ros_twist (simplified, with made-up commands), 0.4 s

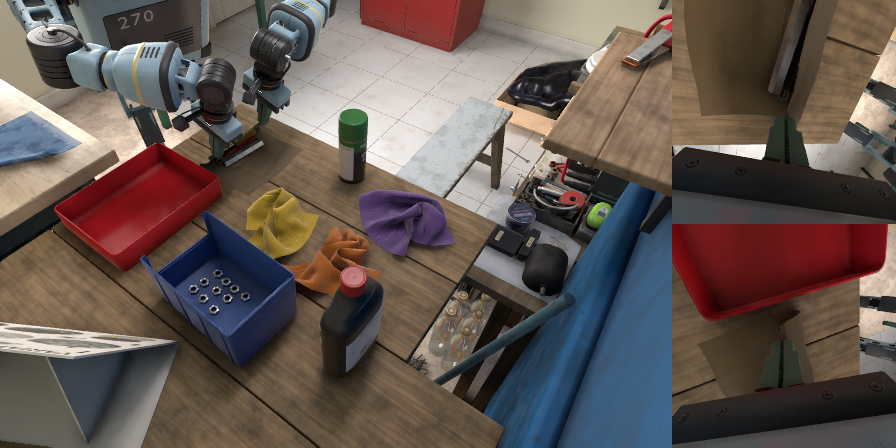R 547 -61 70, -27 -9 -96, -92 -28 28, 2. L 502 90 70, -26 -9 -96, -92 -28 28, 2. Base. Camera 1390 -309 750, -54 38 -75, 58 81 -1

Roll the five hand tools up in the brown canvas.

right_twist: {linear: {x: 0.009, y: 0.002, z: 0.026}, angular: {x: 0.10, y: -0.26, z: 0.01}}
right_gripper: {position: 0.005}
left_twist: {linear: {x: 0.007, y: 0.002, z: 0.023}, angular: {x: 0.07, y: -0.24, z: -0.01}}
left_gripper: {position: 0.005}
cmd_vel: {linear: {x: 0.000, y: 0.000}, angular: {z: 0.000}}
